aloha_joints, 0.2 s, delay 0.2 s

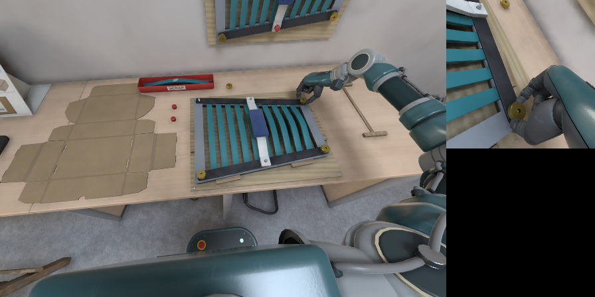R joints 57 66 -59 74 100 -57 -38, 594 -385 40, 0 2 -100, 81 59 1, 10, tips 11 29 124, 16 65 125, 6 44 65, -10 41 58, -21 40 52. Torso joints 598. Base. Head -6 60. Camera 119 -11 534, 49 -5 -87, -10 -100 0
[1.001, 1.145, -1.022, 1.295, 1.738, -0.991, -0.658, 0.11, 0.011, 0.029, 0.124, 0.016, 0.065, 0.125, 0.006, 0.044, 0.065, -0.010, 0.041, 0.058, -0.021, 0.040, 0.052, 0.598, 0.000, 0.000, 0.000, -0.100, 1.051]

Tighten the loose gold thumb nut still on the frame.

[1.005, 1.185, -1.067, 1.387, 1.606, -0.891, -0.383, 0.00, 0.021, 0.066, 0.105, 0.023, 0.026, 0.104, 0.006, 0.045, 0.062, -0.011, 0.042, 0.056, -0.021, 0.041, 0.051, 0.599, 0.000, 0.000, 0.000, -0.099, 1.051]
